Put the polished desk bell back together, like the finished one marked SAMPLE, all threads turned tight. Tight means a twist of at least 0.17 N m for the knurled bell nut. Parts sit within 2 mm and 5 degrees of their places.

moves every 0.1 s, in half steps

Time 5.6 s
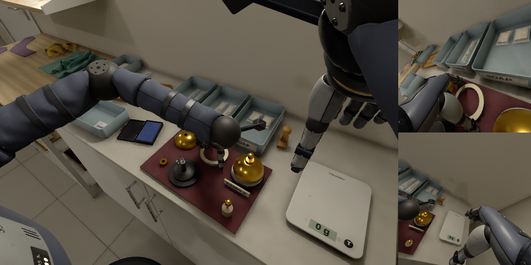C545 R538549298500600500571500571096t515488623i521606624m504606625r487607622l472604602e535541212 L506629357500600500531500405096t515512623i523394624m506394625r490460566l479461560e441562359

L500506500
hold
hold
L500502500t500492501i500511501m500509500
L500504500t500488501i500514501m500512500
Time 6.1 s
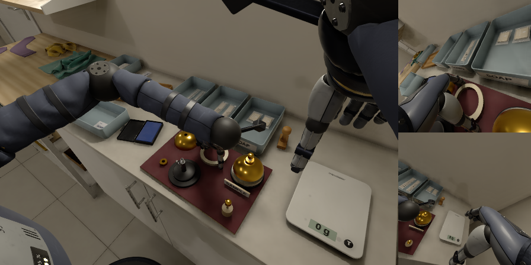C545 R538549298500600500571500571096t515488623i521606624m504606625r487607622l472604602e535541212 L506630357500600501531501405093t515507624i523402626m506396625r490460566l479461560e441562359

Lt500491501i501506500m500513500
Lt500498501m500502501
Lt500492502i500504501m500502501r500500499l500499499
Lt501485502i499509502m500504501r500500497l500500497
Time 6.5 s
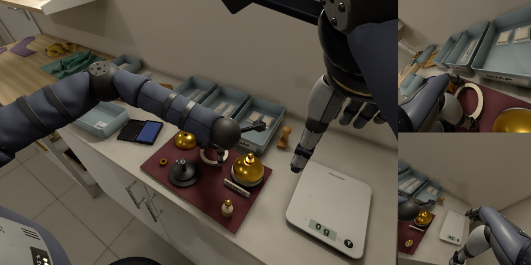C545 R538549298500600500571500571096t515488623i521606624m504606625r487607622l472604602e535541212 L506629357500600501531501405087t515503625i524403625m506400625r490460566l479461559e441562359

Lt501482502i499511502m500508501
L498502500r500500497l501500497
L498490500t501484501i499512501r500500497
L498474498r500500497l501499498
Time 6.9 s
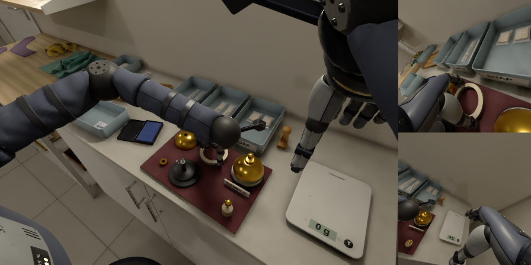C545 R538549298500600500571500571096t515488623i521606624m504606625r487607622l472604602e535541212 L506628357500600501531501405084t515502625i524404625m506402626r490460562l479461556e441562359

L494450495498504500500t501484501r500500497l500500498e489466505
L487436491498510500500e481454510
L472428479500522500500r500499497l500500498e468448519
L455428468500532500500e455446528
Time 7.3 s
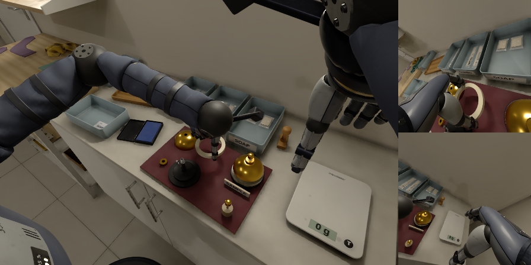C545 R539549298500600500571500571096t515488623i521606624m504606625r487607622l472604602e535541212 L502614353500600500519500402084t515502625i524404625m506402626r490460558l479460553e436553361

L442440458500540500500e447448531
L434460454500546500500i498511501r500499498l500499499
L438478454500546500500e451470526
L446492459500540502500e459460514
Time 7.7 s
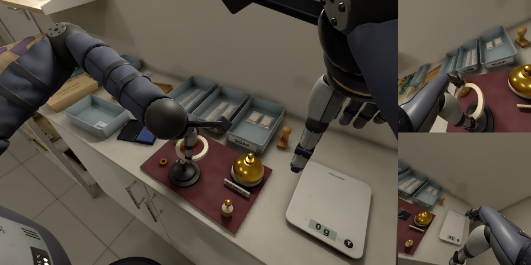C545 R538549298500600500571500571096t515488623i521606624m504606625r487607622l472604602e535541212 L488606343501600501486501401084t515502625i523404625m506402626r490459557l478459552e425544368

L457504468498532502500t502483501r499498499l500499499e469468507
L468514475498524502500
L483528486
L494538497500504500500
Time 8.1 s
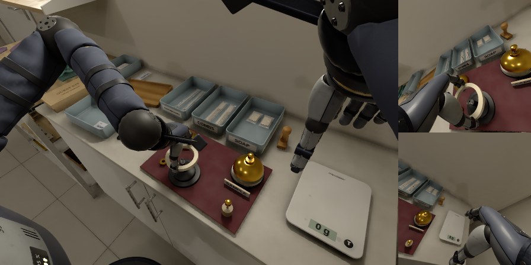C545 R538549298500600500571500571096t515488623i521606624m504606625r487607622l472604602e535541211 L483611339500600500472500404084t516502625i523404625m506402626r490457556l478459551e421541370

L500536500
L500528500
L500514500
Lt500483501i499512501m501505500
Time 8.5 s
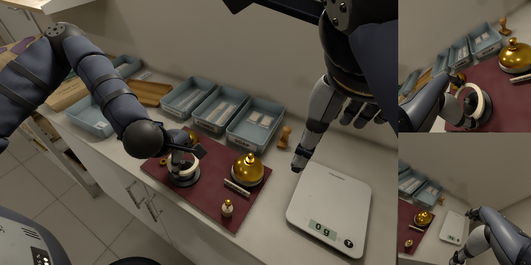C545 R538549298500600500571500571096t515488623i521606624m504606625r487607622l472604602e535541212 L483616339500600500471500404084t516502625i523404625m506402626r490457556l478458551e422544370

hold
L500500500
hold
hold
L498504500
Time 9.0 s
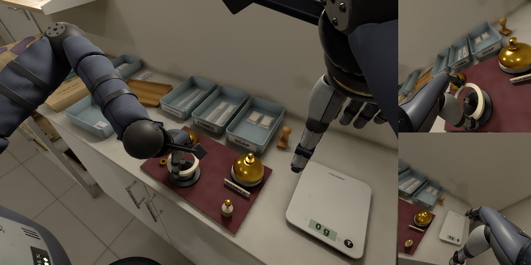C545 R538549298500600500571500571096t515488623i521606624m504606625r487607622l472604602e535541212 L483616339500600500472500404084t516502625i523404625m506402626r490457556l478458551e422544370

L496508498
L498514498
L500520500
L500526500
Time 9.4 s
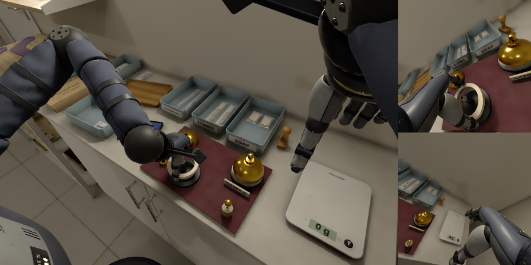C545 R538549298500600500571500571096t515488623i521606624m504606625r487607622l472604602e535541212 L483620339500600500472500404084t516502625i523404625m506402626r490457556l478458551e423546370

L498530500
L498530500
L500528500e508510497
L500522500
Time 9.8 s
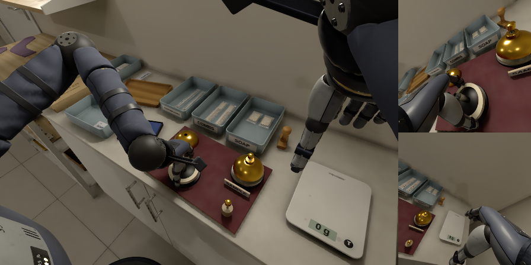C545 R538549298500600500571500571096t515488623i521606624m504606625r487607622l472604602e535541212 L482626339500600500471500404084t516502625i523404625m506402626r490457556l478458551e425550370

L500514500
L500508500
L500504500
Lt499483501
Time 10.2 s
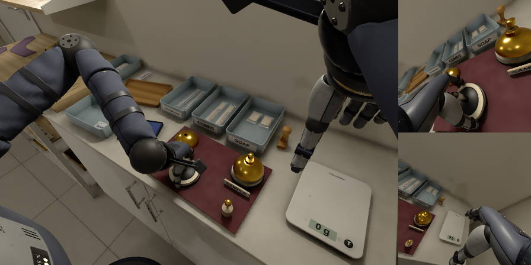C545 R538549298500600500571500571096t515488623i521606624m504606625r487607622l472604602e535541212 L482628339500600500472500404084t516503625i523404625m506403625r490457556l478458551e425551370

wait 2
Lt500491501i499506501m500502500
Lt501500500i500499500m500501500
Lt501501500i500498500m500499500
Lt501503500i500497500m500497500
Lt500503500i500497500m500496500
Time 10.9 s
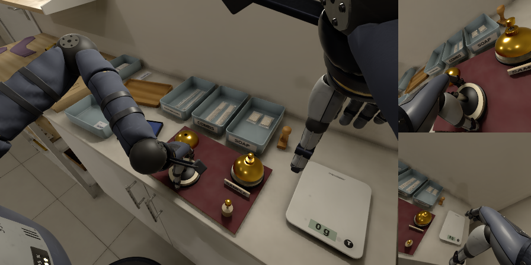C545 R538549298500600500571500571096t515488623i521606624m504606625r487607622l472604602e535541212 L482628339500600500471500404090t515506624i524401625m506400625r490457556l478458551e425551370

Lt500506499i500497500m500493500r500501502l500501501
Li500494499r501503503l500501503
Li500496499m500498500r500502506
Lr500501504l501501506
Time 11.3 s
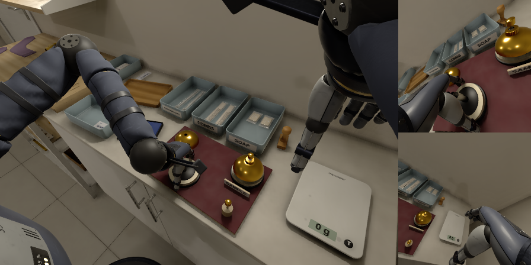C545 R538549298500600500571500571096t515488623i521606624m504606625r487607622l472604602e535541212 L482628339500600500471500404096t515511623i524395624m506395625r490460561l478460554e425551370

Ll501500503
Lr500500502l500500503
Lr500500502l500500502
Lr500500502
Lr500500502
Lr500500502
Lr500500502l501501501
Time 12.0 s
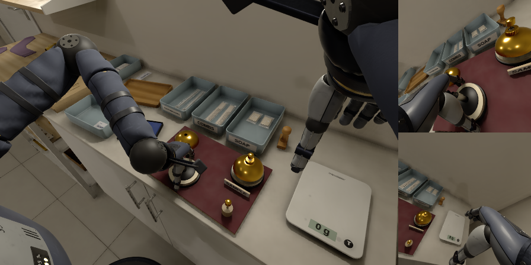C545 R538549298500600500571500571096t515488623i521606624m504606625r487607622l472604602e535541212 L482628339500600500471500404096t515511623i524395624m506395625r490460565l478460559e425551370

hold
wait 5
L500490500
L500472500
L500452504500498500500
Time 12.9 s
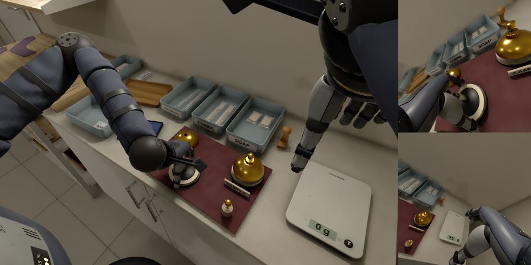C545 R538549298500600500571500571096t515488623i521606624m504606625r487607622l472604602e535541212 L483625339500600500472500404096t515511623i524395624m506395625r490460566l479461560e424549370

L499436510500494500500
L499432528500486500500
L499438552500474502500e471468505
L501452574500462502500e473476506
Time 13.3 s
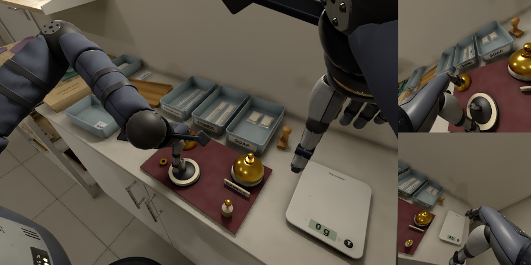C545 R538549298500600500571500571096t515488623i521606624m504606625r487607622l472604602e535541212 L482611345500600500483500402096t515511623i524395624m506395625r490460566l479461560e419543371

L502472591500454500500e479492508
L501494595500452500500
L502512587500456500500
L500526568502464500500
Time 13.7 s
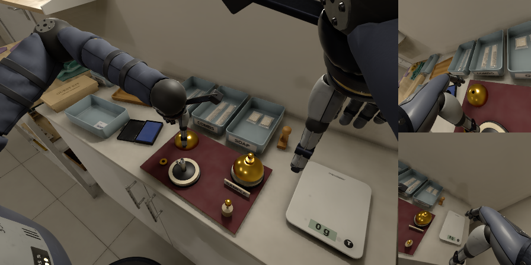C545 R538549298500600500571500571096t515488623i521606624m504606625r487607622l472604602e535541212 L483609364500600499517499401096t515511623i524395624m506395625r490460566l479461560e416543373

L500534548502474500500
L501536530502484500500
L501532516500492500500
L499524506
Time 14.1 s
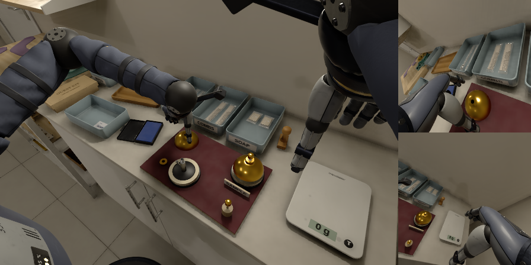C545 R538549298500600500571500571096t515488623i521606624m504606625r487607622l472604602e535541212 L483616372500600500530500405096t515511623i524395624m506395625r490460566l479461560e417549374

L500514502
L500506500
L500502498
hold
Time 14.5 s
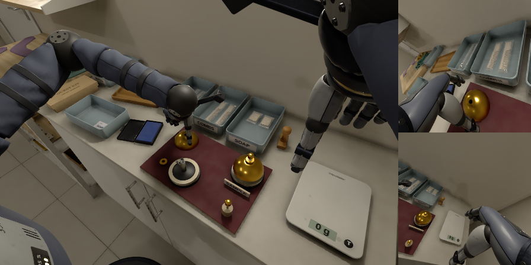C545 R538549298500600500571500571096t515488623i521606624m504606625r487607622l472604602e535541212 L483618372500600500530500405096t515511623i524395624m506395625r490460566l479461560e417550375

hold
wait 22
L500510500
L500522500
L500530500
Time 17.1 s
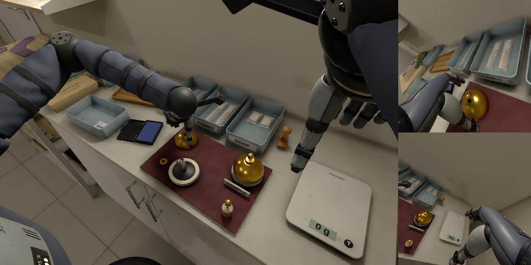C545 R538549298500600500571500571096t515488623i521606624m504606625r487607622l472604602e535541212 L483621372500600499530500405096t515511623i524395624m506395625r490460566l479461560e418551375

L500532500e508510499
L498534500
L498532500
L500524500
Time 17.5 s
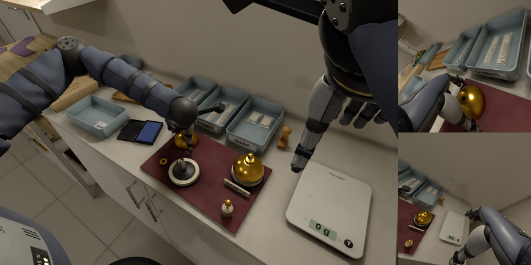C545 R538549298500600500571500571096t515488623i521606624m504606625r487607622l472604602e535541212 L482627372500600500531500405096t515511623i524395624m506395625r490460566l479461560e419554375

L500514500
L500508500
hold
hold
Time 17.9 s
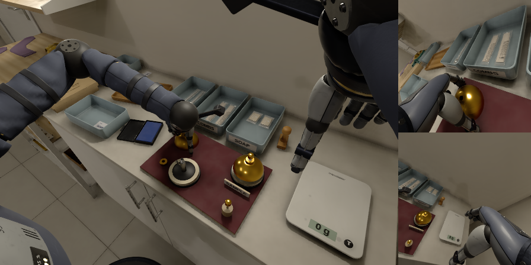C545 R538549298500600500571500571096t515488623i521606624m504606625r487607622l472604602e535541212 L483629372500600500530500405096t515511623i524395624m506395625r490460566l479461560e420555375

hold
Lm501500500
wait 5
Lm501500501
hold
hold
hold
L500504500t500496501i500503501m500501500
Lt500487501i500514501m500509500
Lt500485501i500515501m500512500
Lt500488500i500511500m500512500
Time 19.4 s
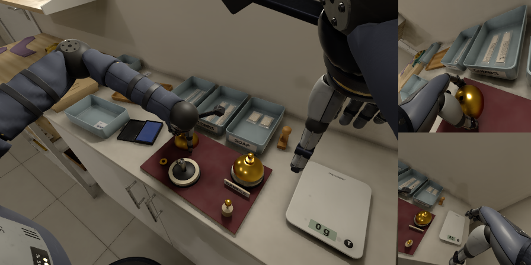C545 R538549298500600500571500571096t515488623i521606624m504606625r487607622l472604602e535541212 L482629372499600500531501405087t515502625i524405626m506396625r490460566l479461560e420555375

L500504498t500502500i500498500m500513500
Lm500513500
Lt500491501i500506501m500501501r500500499l500500499
L500502498t500482500i499510500m500503501r500500497l500500498
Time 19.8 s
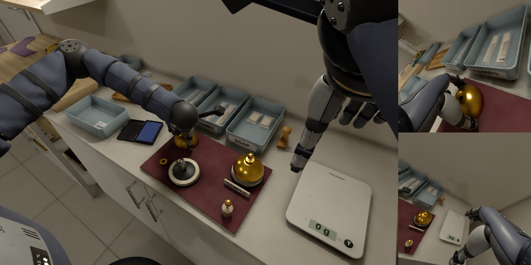C545 R538549298500600500571500571096t515488623i521606624m504606625r487607622l472604602e535541212 L482629373500600501531501405082t515502625i524405626m506404625r490460566l479461560e420555375

L500490498t501477500i499511501m500506501l501500497
L500476498t501480500i499512501m500508501r500500497
L499454494500502498500i499513501r500500497l501499497
L497438486500506498500m500508500r500500497
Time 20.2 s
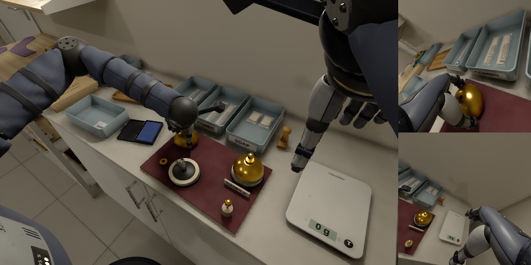C545 R539549298500600500571500571096t515488623i521606624m504606625r487607622l472604602e535541212 L483625372500600500530500405079t515498625i524405625m506404626r490460562l479461556e419553375

L499426470500516500500r500500497l500500498e489454493
L500426452500526500500r500499497l500500498e489450489
L500434432500534500500e493456487
L498450417500540502500t502481500r500499498l500499498e499466486
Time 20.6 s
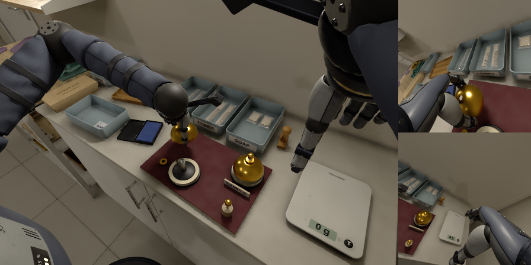C545 R538549298500600500571500571096t515488623i521606624m504606625r487607622l472604602e535541212 L483610362500600500512500401078t515498625i524405625m506404626r490459559l479460553e416543373

L498468417500542500500e503474486
L499484422500540500500e507484489
L500496434500536500500r500499499l500499499e511492489
L499508444498530500500e513498491
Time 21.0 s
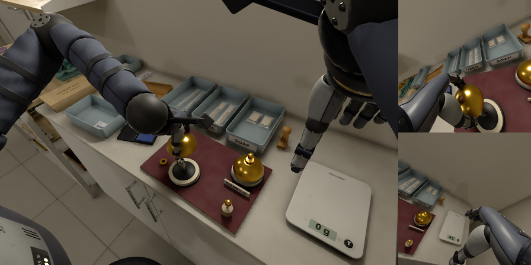C545 R538549298500600500571500571096t515488623i521606624m504606625r487607622l472604602e535541212 L483605345500600501482501402078t515498625i524405625m506404626r490459557l478459552e418539370

L500518460498520500500
L500526476498512500500t501481500r499499499
L499534490
L498538498500502500500
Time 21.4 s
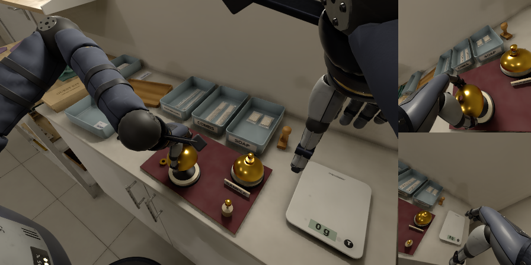C545 R538549298500600500571500571096t515488623i521606624m504606625r487607622l472604602e535541212 L483611339500600500472500404078t515498625i524405625m506404626r490458556l478459551e421542370

L500534500
L500526500
L500514500
L500508500
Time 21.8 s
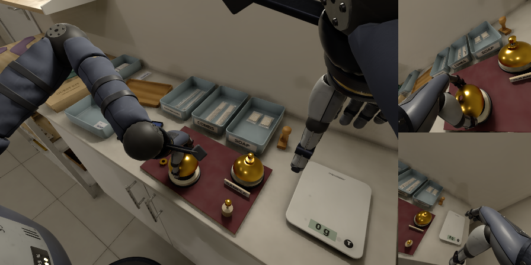C545 R538549298500600500571500571096t515488623i521606624m504606625r487607622l472604602e535541212 L483617339500600500471500404078t515498625i524405625m506404626r490458556l478458551e422545370

hold
hold
hold
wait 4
L498500500
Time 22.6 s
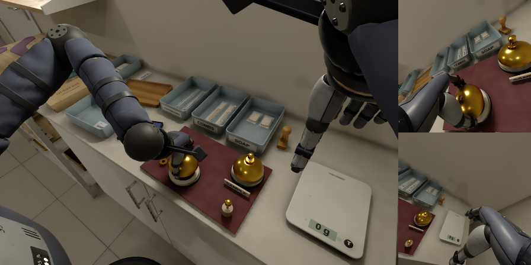C545 R538549298500600500571500571096t515488623i521606624m504606625r487607622l472604602e535541212 L483617339500600500471500404078t515498625i524405625m506404626r490458556l478458551e422545370

L498502500
L498504500
L500506498
L500506498
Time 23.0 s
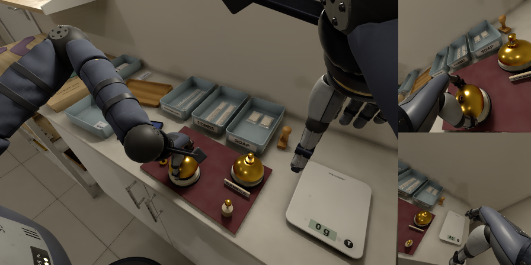C545 R538549298500600500571500571096t515488623i521606624m504606625r487607622l472604602e535541212 L483619338500600500471500404078t515498625i524405625m506404626r490458556l478458551e423546370

L500506500
L500504500
hold
hold
L498502500
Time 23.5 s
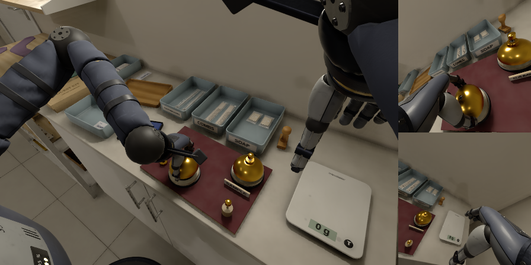C545 R538549298500600500571500571096t515488623i521606624m504606625r487607622l472604602e535541212 L483619339500600500471500404078t515498625i524405625m506404626r490458556l478458551e423546370

L498506500
L500510500
L500510500
L500506500
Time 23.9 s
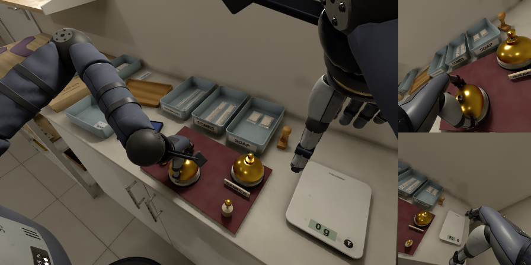C545 R538549298500600500571500571096t515488623i521606624m504606625r487607622l472604602e535541212 L483622339500600500471500404078t515498625i524405625m506404626r490458556l478458551e424548370

L500504500
hold
hold
hold
Lt500490501i499507501m500503500
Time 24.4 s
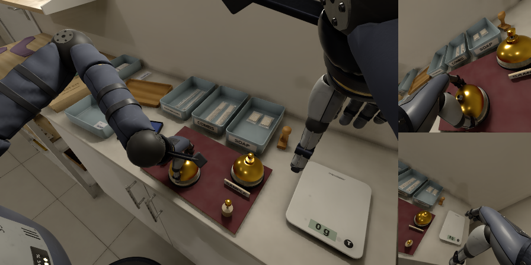C545 R538549298500600500571500571096t515488623i521606624m504606625r487607622l472604602e535541212 L483622339500600500471500404078t515498625i524405625m506405626r490458556l478458551e424548370

Lt500499500i500499500m500500501
Lt500501500i500498500m500498500
Lt500502500i500497500m500497500
Lt500503500i500497500m500496500
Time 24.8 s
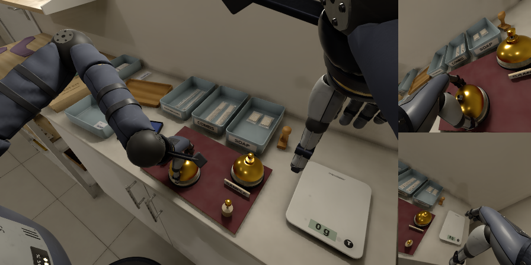C545 R538549298500600500571500571096t515488623i521606624m504606625r487607622l472604602e535541212 L483622339500600500471500404083t515501624i524403625m506402626r490458556l478458551e424548370

Lt500507500i500496500m500495500r500501502l500501502
Lm500498500r501503503l500501504
Lr500501506l500501503
Lr500501504l501502503
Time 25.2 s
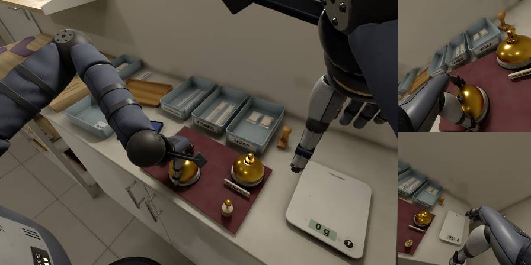C545 R538549298500600500571500571096t515488623i521606624m504606625r487607622l472604602e535541212 L483622339500600500471500404094t515508624i524399625m506398626r490460560l478460555e424548370

Ll501502503
L500494500r500500502l501501503
L500486500r500500502e499484494
L500474500r500500502l500500502e494478495
